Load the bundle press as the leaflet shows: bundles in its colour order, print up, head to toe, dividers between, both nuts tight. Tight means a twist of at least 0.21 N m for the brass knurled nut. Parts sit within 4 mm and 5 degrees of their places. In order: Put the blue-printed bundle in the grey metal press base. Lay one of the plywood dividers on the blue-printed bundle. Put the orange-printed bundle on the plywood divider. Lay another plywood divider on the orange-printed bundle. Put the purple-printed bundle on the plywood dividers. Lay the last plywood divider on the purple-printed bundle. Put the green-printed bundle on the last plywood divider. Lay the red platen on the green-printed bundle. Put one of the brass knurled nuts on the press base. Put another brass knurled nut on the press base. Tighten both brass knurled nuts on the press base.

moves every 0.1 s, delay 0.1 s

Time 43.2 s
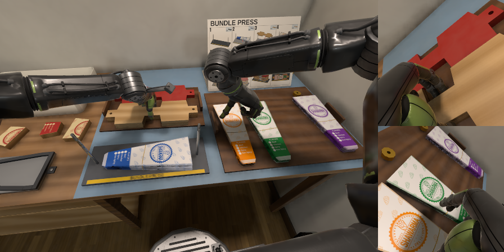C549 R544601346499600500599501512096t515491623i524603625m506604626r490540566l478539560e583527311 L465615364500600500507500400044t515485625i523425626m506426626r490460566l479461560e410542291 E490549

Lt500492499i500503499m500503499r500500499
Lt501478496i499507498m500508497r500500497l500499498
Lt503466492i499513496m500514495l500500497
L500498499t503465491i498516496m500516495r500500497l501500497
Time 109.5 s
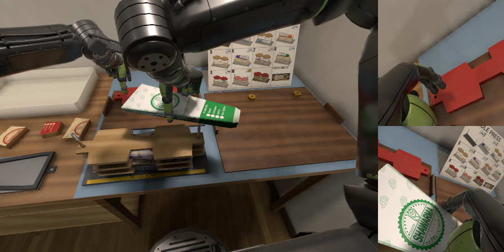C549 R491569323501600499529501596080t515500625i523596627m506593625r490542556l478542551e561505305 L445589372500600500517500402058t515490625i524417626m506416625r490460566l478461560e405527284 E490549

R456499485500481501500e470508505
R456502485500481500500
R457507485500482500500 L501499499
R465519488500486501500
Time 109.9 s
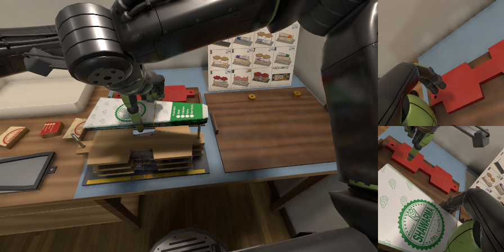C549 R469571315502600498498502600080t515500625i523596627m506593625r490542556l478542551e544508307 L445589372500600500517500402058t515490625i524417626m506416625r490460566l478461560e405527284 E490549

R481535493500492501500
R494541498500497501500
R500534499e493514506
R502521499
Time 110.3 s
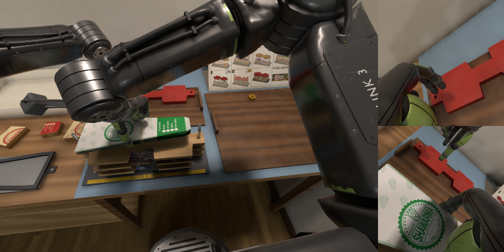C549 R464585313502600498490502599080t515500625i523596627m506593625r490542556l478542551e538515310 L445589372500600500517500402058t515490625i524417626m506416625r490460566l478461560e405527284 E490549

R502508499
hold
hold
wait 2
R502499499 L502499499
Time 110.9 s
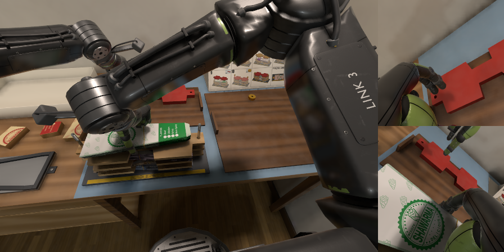C549 R464589313501600498490502599080t515500625i523596627m506593625r490542556l478542551e537517310 L445589372500600500517500402058t515490625i524417626m506416625r490460566l478461560e405527284 E490549

R503499500 L503499499
hold
hold
hold
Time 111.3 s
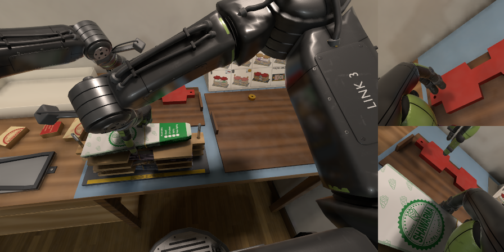C549 R464589314501600498490502599080t515500625i523596627m506593625r490542556l478542551e538517310 L446589372500600500517500402058t515490625i524417626m506416625r490460566l478461560e405527284 E490549

R501504499501499502500
R501509500501498503500
R502509500
R502506500501500501500
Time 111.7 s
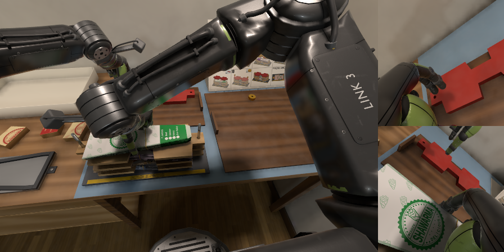C549 R464592314499600499488501599080t515500625i523596627m506593625r490542556l478542551e538518311 L446589372500600500517500402058t515490625i524417626m506416625r490460566l478461560e406527285 E490549

R501503499501500501500
hold
L501498499
hold
Rt502525500i500493502m500487500r500501500
Rt500508501i500498501m500496500
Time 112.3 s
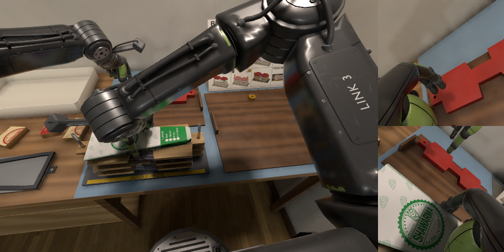C549 R464593314498600500488500599080t515500625i523596627m506593625r490542556l478542551e538519312 L446589372500600500517500402058t515490625i524417626m506416625r490460566l478461560e406527284 E490549

Rt500499500i500501500m500501500r500499500
Rt500496500i500501500m500502500r500499500
Rt500496500m500504500
Rt500492499i500505499m500511500r500499504l500498504
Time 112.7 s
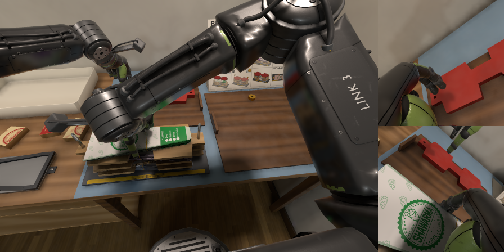C549 R464593314498600500488500599086t515496624i523598627m506595625r490542556l478542551e538519312 L446589372500600500517500402058t515490625i524417626m506416625r490460566l478461560e406527284 E490549

Ri500507498m500509500l500499503
Rt500496499r500499507l501498506
Rm500501500l501499503
Rr500500504l500500502
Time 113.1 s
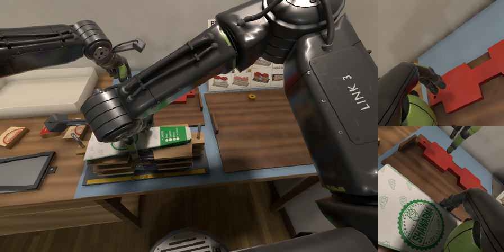C549 R464593314498600500488500599096t515489623i523604625m506605625r490541562l478540555e538519312 L446589372500600500517500402058t515490625i524417626m506416625r490460566l478461560e406527284 E490549

Ri500499500l500500502
Ri500499500r500500502
hold
Rl500500502
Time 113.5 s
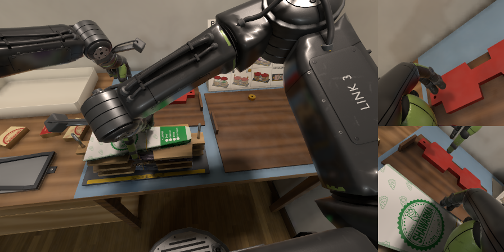C549 R464593314498600500488500599096t515489623i523603625m506605626r490541565l478539558e538519312 L446589372500600500517500402058t515490625i524417626m506416625r490460566l478461560e406527284 E490549

hold
Rt500498500i500502500m500502500
R501496499
R501492499m500501500 L502499500
R501486499 L505502505
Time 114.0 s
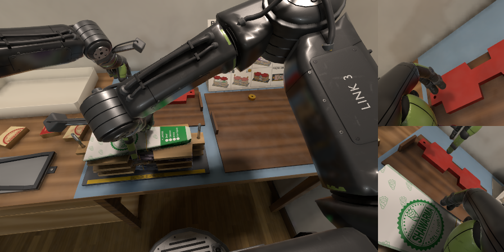C549 R464592314498600500488500599096t515487623i523605624m506606626r490540566l478540559e538519312 L446589372500600500517500402058t515490625i524417626m506416625r490460566l478461560e406527284 E490549

R503482501 L510506511500501501500
R511478507500501500500 L516511519500502501500
R521478513 L522515526500503500500
R533485521500502500500e537494501 L525518530500504500500
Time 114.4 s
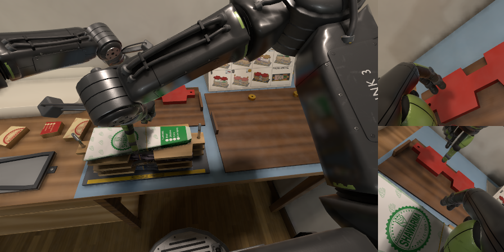C549 R469583317498600500489500599096t515488623i523605624m506606626r490540566l478540559e546515311 L452594380500600500515500401058t515490625i524417626m506416625r490460566l478461560e415532291 E490549

R541494527500502500500e545499502 L525520531500504500500
R544499529500502500500e546504502 L523521529501504500500
R544501529500503500500e545506500 L520522525501504500500
R543501529500503500500e544508497 L513520516
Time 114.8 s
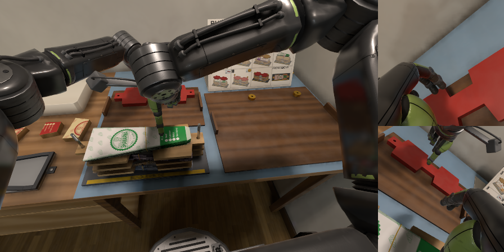C549 R484582328498600500492500600096t515488623i523605624m506606626r490540566l478540559e560515311 L460602391500600499509499400058t515490625i524417626m506416625r490460566l478461560e427541297 E490549

R543501529500503499500e542510495 L506516507
R542501529500503499500e540511494 L501508502
R542501530500503500500e538511492
R542502530500503500500e536511490 L499499499
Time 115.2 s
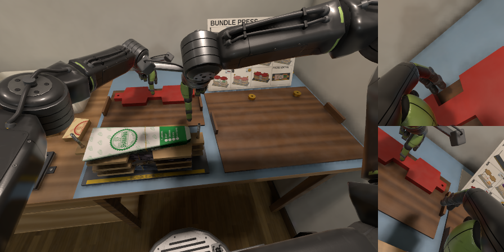C549 R505583343498600499497501600096t515488623i523605624m506606626r490540566l478540559e583520308 L463608395500600500508500400058t515490625i524417626m506416625r490460566l478461560e436548300 E490549

R543501529501503499500e532510489
R543501529501503499500
R542501530
R542504529500502500500
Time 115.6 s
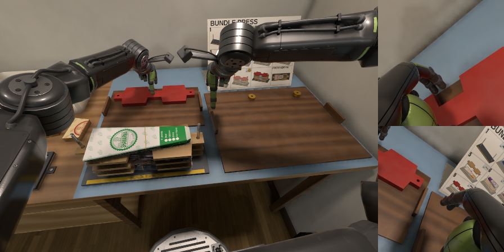C549 R522584355499600500501500600096t515488623i523605624m506606626r490540566l478540559e593523305 L463608395500600500508500400058t515490625i524417626m506416625r490460566l478461560e435548300 E490549

R542505529500503500500e519511491
R541508529501503499500e515509492
R541510529501503499500
R541513528501503500500
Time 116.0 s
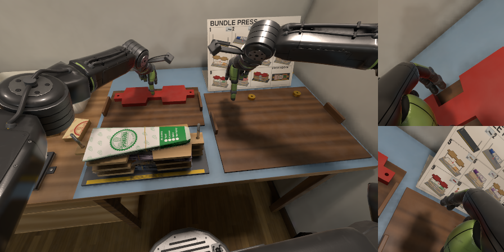C549 R540587369499600500505500600096t515488623i523605624m506606626r490540566l478540559e602528300 L463608395500600500508500400058t515490625i524417626m506416625r490460566l478461560e435548300 E490549

R540514528501503500500
R540515527500503499500
R540515527500503499500e502509501
R538517527501503499500e500509502
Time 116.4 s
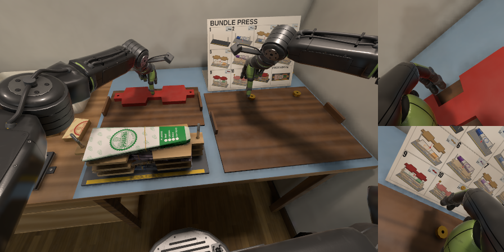C549 R560596383500600499509501600096t515488623i523605624m506606626r490540566l478540559e607536299 L463608395500600500508500400058t515490625i524417626m506416625r490460566l478461560e435548300 E490549

R535518524e497511506
R525519516501501500500
R513516509501501500500
R504509503
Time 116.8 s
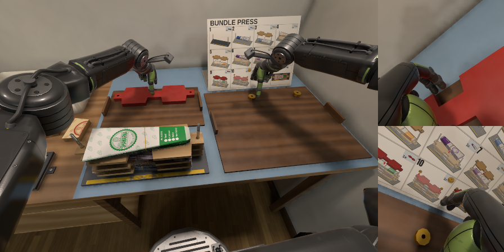C549 R572604391500600499512501599096t515488623i523605624m506606626r490540566l478540560e606540300 L463608395500600500508500400058t515490625i524417626m506416625r490460566l478461560e435548300 E490549

hold
hold
hold
hold
hold
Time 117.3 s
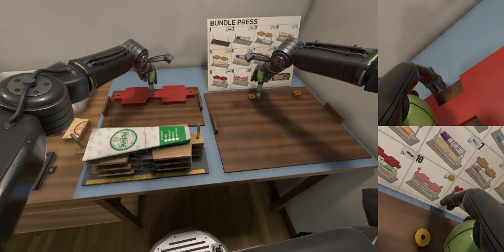C549 R572605392500600500512500599096t515488623i523605624m506606626r490540566l478540560e606540300 L463608395500600500508500400058t515490625i524417626m506416625r490460566l478461560e435548300 E490549

L499499498
R497498498 L498499498
hold
hold
hold
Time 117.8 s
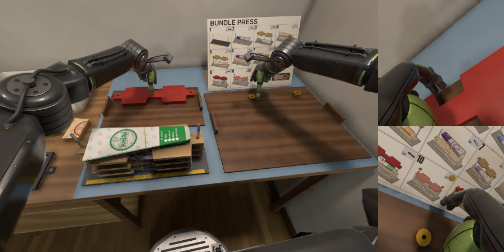C549 R571605392500600500512500599096t515488623i523605624m506606626r490540566l478540560e606540300 L463608395500600500508500400058t515490625i524417626m506416625r490460566l478461560e435548300 E490549

L500505498
L500513499
L499517499500501500500
L499517499
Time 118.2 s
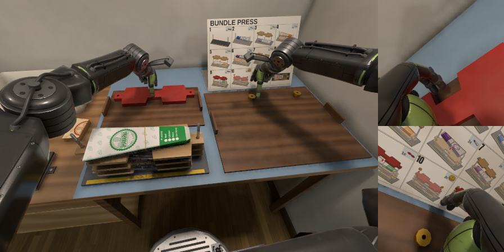C549 R571605392500600500512500599096t515488623i523605624m506606626r490540566l478540560e606540300 L463613395500600500507500400058t515490625i524417626m506416625r490460566l478461560e436551300 E490549

L499514498
L499510498
L499505499
hold
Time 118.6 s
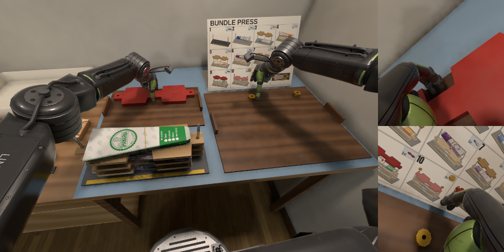C549 R571605392500600500512500599096t515488623i523605624m506606626r490540566l478540560e606540300 L462618395500600500507500400058t515490625i524417626m506416625r490460566l478461560e437555300 E490549

hold
hold
Lt500495500i500505500m500505500
hold
Li500505500m501505500
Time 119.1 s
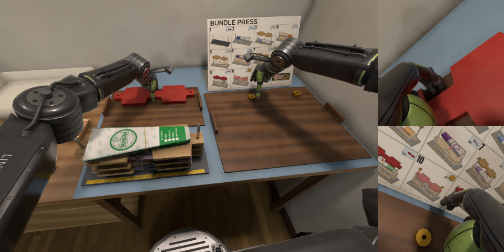C549 R571605392500600500512500599096t515488623i523605624m506606626r490540566l478540559e606540300 L463618395500600500507500400054t515488625i524419626m506419626r490460566l478461560e437555300 E490549

Lt500496500i500505500m501505500
Lt500501500i500506500m500505500
Li500506500m500505500
Li500506500m500505500
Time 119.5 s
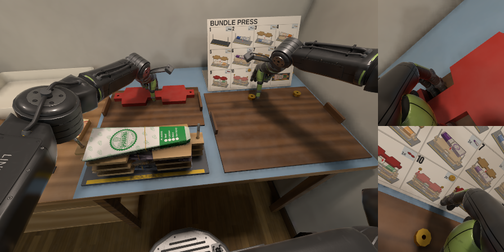C549 R571605392500600500512500599096t515488623i523605624m506606626r490540566l478540560e606540301 L463618395500600500507500400046t515486625i524426626m506425625r490460566l478461560e437555300 E490549

Li500501500m500505500
Lm500502500
Lt500487498i499507498m500505498r500500499l500500499
Lt501474495i498513497m499511496r500500497l501500497
Lt502466491i498518495m499516494
L500497497r500500497l501499497
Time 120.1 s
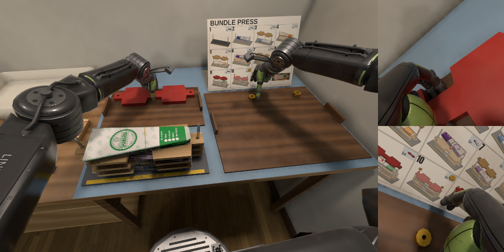C549 R571605392500600500512500599096t515488623i523605624m506606626r490540566l478540560e606540300 L463619395500600500507500400040t515484624i524429625m506429625r490460564l479461557e437555300 E490549

L499491496t503467491i498519495m500517494r500500497l501499497
L500483494
L500472487501500500500r500500497l500500498e483474497
L501464477t503466491r500499497l500500498
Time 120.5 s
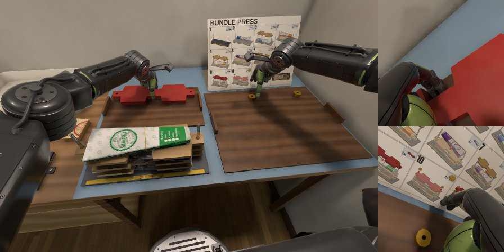C549 R571605391500600500512500599096t515488623i523605624m506606626r490540566l478540560e606540300 L463614393500600500507500400040t515484624i524429625m507429625r490460561l479460555e434552299 E490549

L500462466
L501464459500499500500r500499497l500499498
L501466456
L502467455e475468481
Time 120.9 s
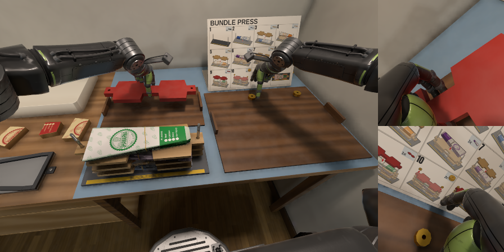C549 R571605391500600500512500599096t515488623i523605624m506606626r490540566l478540560e606540300 L463600379499600501508501400040t515484624i524430625m507429625r490459558l479460552e421536294 E490549

L502467455r500499499l500499499e478470480
L503467455499500499500e480473479
L503467455e482475478
L502467454r499499499e484477478
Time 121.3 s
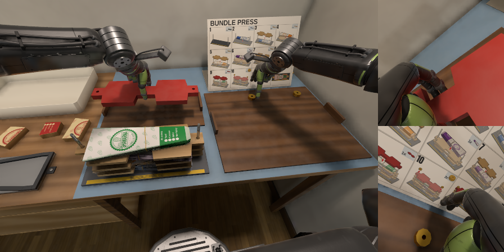C549 R571605392500600500512500599096t515488623i523605624m506606626r490540566l478540560e606540300 L465587360500600501508501400040t515484624i524430625m507429625r490458556l478458551e410523285 E490549

L502469454500499500500e484479477
L502472453e487480477
L502477450e487483477
L502483448e487486478
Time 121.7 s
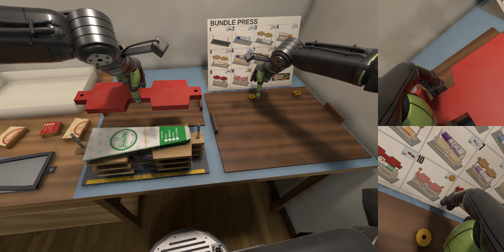C549 R571605392500600500512500599096t515488623i523605624m506606626r490540566l478540560e606540301 L466575340500600502509502400040t515484624i524430625m507429625r490458556l478458551e403513275 E490549

L502490448499500499500e489489480
L503497450e491490482
L502504461
L501508475500499500500
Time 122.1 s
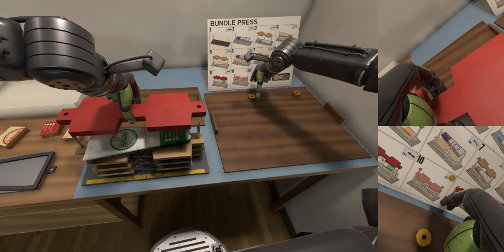C549 R571605392500600500512500599096t515488623i523605624m506606626r490540566l478540560e606540301 L467573319501600501509501400040t515484624i524430625m507429625r490458556l478458551e398508266 E490549

L500508488
L500506496499500500500t504466490r500499500
hold
hold
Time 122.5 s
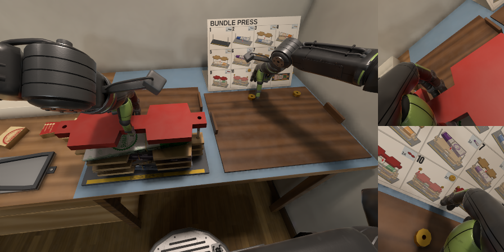C549 R571605392500600500512500599096t515488623i523605624m506606626r490540566l478540560e606540301 L467576314501600501510501401040t515484624i524430625m507429625r490457556l478458551e397508266 E490549

hold
Rt500507502i500493501m500494500 L499500499499500499500
Rt500514502i500485501m500488500 L499503500498499499500
Rt500514501m500489500 L499503500
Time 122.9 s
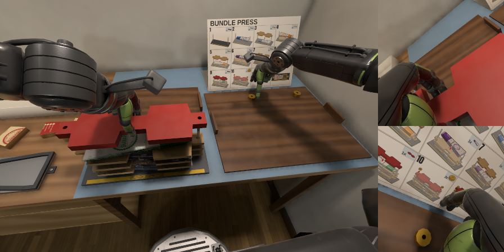C549 R571605392500600500512500599096t515491624i523601625m506603626r490540566l478540560e606540301 L467577314501600500510500401040t515484624i524430625m507429625r490457556l478458551e397508266 E490549

Rt500510500i500489500m500489500 L500501499
Ri500489500m500488500
Ri500488500m500488500
Rt500502498i500491500m500488500
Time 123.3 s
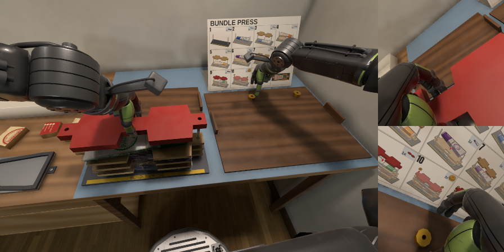C549 R571605392500600500512500599065t515504625i523582626m506585626r490540566l478540560e606540301 L467578315501600499511499401040t515484624i524430625m507429625r490457556l478458551e397509267 E490549

Rt500508499m500495500
Rt500511500m500495500
Rt500501500i500498500m500498500
Rt500506500i500495500m500494499r500500499l501500499 L499498499
